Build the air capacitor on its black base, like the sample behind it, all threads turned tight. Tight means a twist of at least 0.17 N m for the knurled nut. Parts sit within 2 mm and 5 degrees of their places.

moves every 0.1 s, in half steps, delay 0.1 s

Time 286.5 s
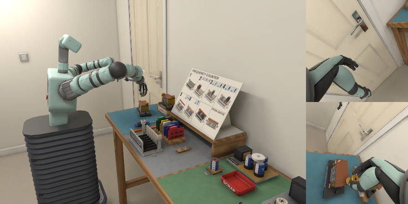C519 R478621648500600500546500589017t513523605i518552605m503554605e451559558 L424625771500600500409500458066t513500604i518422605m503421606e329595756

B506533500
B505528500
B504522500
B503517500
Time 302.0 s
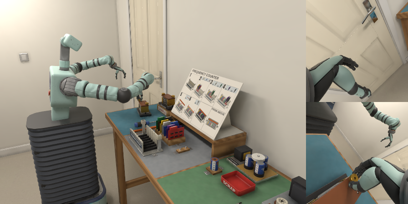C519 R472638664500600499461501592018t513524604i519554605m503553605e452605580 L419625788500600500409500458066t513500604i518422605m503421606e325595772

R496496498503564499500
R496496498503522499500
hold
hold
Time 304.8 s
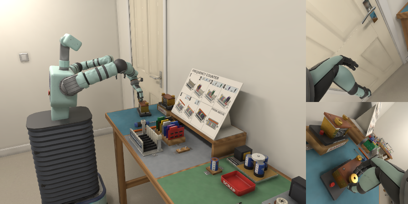C519 R472638664500600500563500422030t513518605i518560606m503560605e446564615 L419625788500600500409500458066t513500604i518422605m503421606e325595772

R499496497500390500500
R499498497502392501500
R498498499502392501500
R498498499502390501500
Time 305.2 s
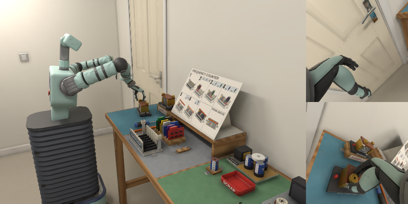C519 R472638664500600500600500495030t513518605i518560606m503560605e449561597 L419625788500600500409500458066t513500604i518422605m503421606e325595772

R499498497501390503500
R499498497499390502500
R500498496502390501500
R500498496502398501500
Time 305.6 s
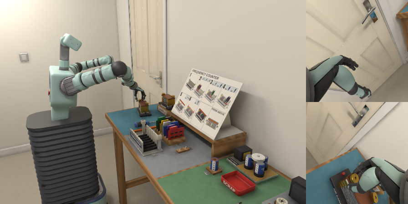C519 R471638664500600499569501572030t513518605i518560606m503560605e450564579 L419625788500600500409500458066t513500604i518422605m503421606e325595772

R501496498502436501500
hold
hold
hold
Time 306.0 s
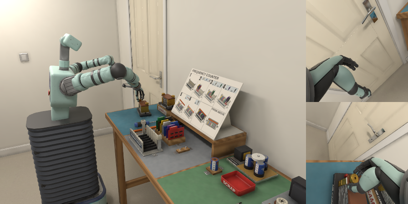C519 R472638664501600499546500589030t513518605i518560606m503560605e449565576 L419625788500600500409500458066t513500604i518422605m503421606e325595772

Rt500504500i500495500m500497500
R501498498502502501500t500506500i500493500m500495500
Rt500506500i500492499m500495500
R499496497500502500500t500505500i500492499m500495500
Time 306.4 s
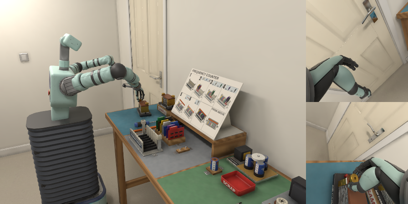C519 R472638664500600500547500588022t513521605i518555606m503556605e449565576 L419625788500600500409500458066t513500604i518422605m503421606e325595772

Rt500500499i500498500m500495500
R499498497500504500500m500495500
R499498497500514500500t500505499i500495499m500499500
R497498496500532500500t501512498i499491498m500499499
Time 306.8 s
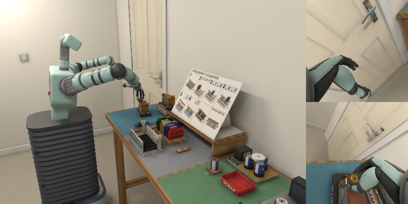C519 R472638664500600500551500586021t513521604i518555606m503553606e449565576 L419625788500600500409500458066t513500604i518422605m503421606e325595772

R497498496500566500500t501516497i499489497m501498498
R500498496500596500500t502514497m501496498
R499496497501610498500i499488496
R499496497501612498500t502515496i499487496m500495498
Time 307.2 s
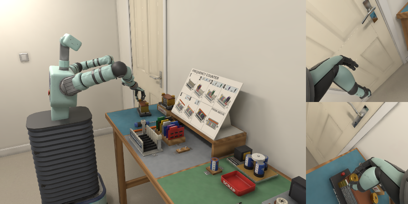C519 R472638664500600500593500538018t512523605i518554606m504554605e450563586 L419625788500600500410500457066t513500604i518422605m503421606e325595772

R500498496500612500500t502516495i499486495m500494498
R500498496500614500500t503518494
R498496495498614499500
R498496495498612499500
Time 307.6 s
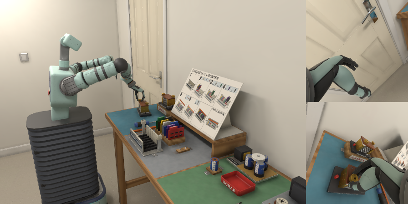C519 R472638664500600500589500454018t512523605i518553606m504553605e448562607 L419625788500600500409500457066t513500604i518422605m503421606e325595772

R497496496500610500500
R497496496500610500500
R497496496500610500500
R496496495500612500500
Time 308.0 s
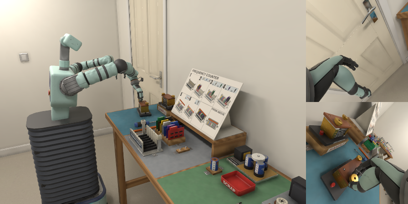C519 R472638664500600500524500403018t512523605i518553606m503553605e445568621 L419625788500600500409500457066t513500604i518422605m503421606e325595772

R497496496500610500500
R497498496500610500500
R497496496500610500500
R497496496501610498500
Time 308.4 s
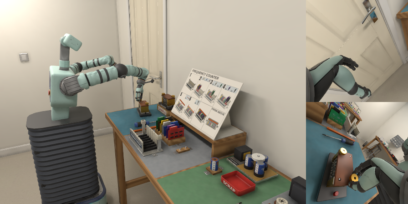C519 R472638664500600500442500418018t513523604i518554606m503553605e444577626 L419625788500600500409500458066t513500604i518422605m503421606e325595772

R497498496501610498500e523548464
R496498495500610500500
R497498496500610500500
R496498498500612500500
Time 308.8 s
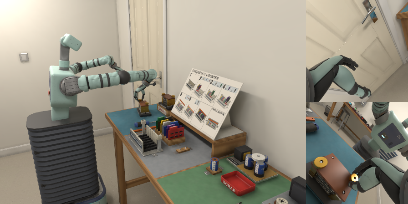C519 R472638664500600499401500488018t513523604i518554606m503553605e451586613 L419625788500600500409500458066t513500604i518422605m503421606e325595772

R497498496503612499500
R497498496503614499500
R498498499500614500500e498566398
R498498499502612501500
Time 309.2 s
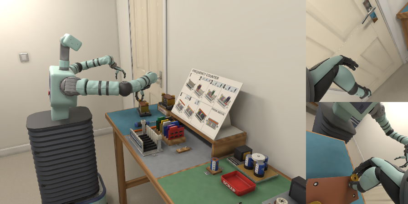C519 R472638664501600499426501567018t512523604i518553606m503553605e454599589 L419625788500600500409500458066t513500604i518422605m503421606e325595772

R499498497503612499500
R499496497502606501500
R498496499502566501500
Rt504517495m500494497
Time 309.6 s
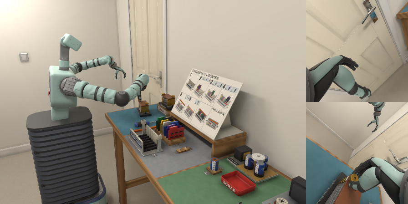C519 R472638664500600500488500599018t512523604i518554606m503553605e451607575 L419625788500600500409500458066t513500604i518422605m503421606e325595772

hold
hold
hold
hold
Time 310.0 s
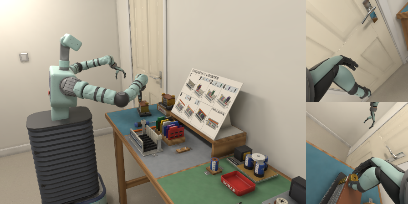C519 R472638664500600500488500599018t513523604i518554606m503553605e451607574 L419625788500600500409500458066t513500604i518422605m503421606e325595772

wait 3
Rt501509498i499493498m500498499
R499494497500496500500t500501500i500499500m500499500
R496494498500482500500t500499500i500501500m500501500
R497496496500464500500t500499500i500502500m500502500
R499498497500432500500t500498500i500502500m500503500
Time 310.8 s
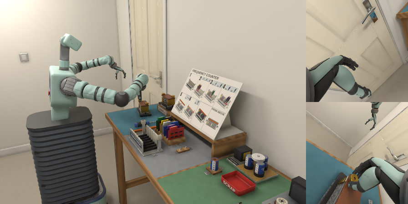C519 R472638664500600500479500598021t513521605i518555606m503554605e452605576 L419625788500600500409500457066t513500604i518422605m503421606e325595772

R499498497500404500500t500498500i500502500m500503500
R498496499500392500500t500496500i500506499m500505500
R498496499501388498500t500498500i500504499
R496496498501386498500
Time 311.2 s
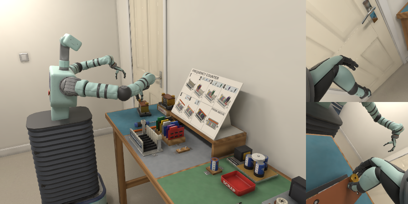C519 R472638664500600500420500560028t513519605i518559606m503558605e454596594 L419625788500600500409500457066t513500604i518422605m503421606e325595772

R497496496498386499500m501501500
R497496496498388499500
R497494496499388497500
R497494496499388497500
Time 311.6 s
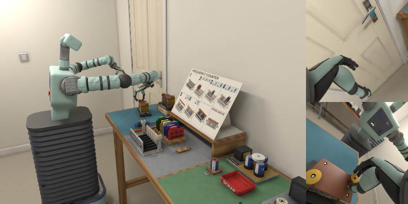C519 R472638664499600500402499479030t513518605i518561605m504560605e449584618 L419625788500600500409500457066t513500604i518422605m503421606e325595772

R498496495499388497500
R499498493499386497500
R499498493498386499500
R498498495498388499500
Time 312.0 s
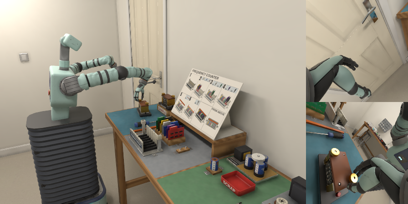C519 R472638664500600501452501412030t513518605i518561605m504560605e444574625 L419625788500600500409500457066t513500604i518422605m503421606e325595772

R498498495498388499500e503466481
R500498496500388500500
R499498497500390500500
R499498497500390500500
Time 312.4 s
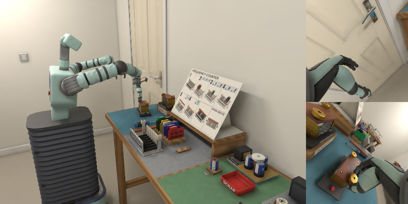C519 R472638664500600500535500406030t513518605i518561605m504560605e446566618 L419625788500600500409500458066t513500604i518422605m503421606e325595772

R499496497500390500500
R498496499502390501500e515484427
R498498499502390501500
R499498497500390500500
